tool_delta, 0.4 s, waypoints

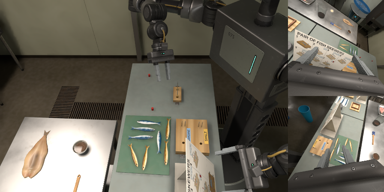R 23 775 739, 8 74 -67, -89 -25 -39, 38. L 187 749 289, -75 64 14, -3 -25 97, 110. Base. Camera 1164, -6 77 64, 100 8 0

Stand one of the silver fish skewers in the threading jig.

R366417559513489505500 L500501500500500500500 B500500500
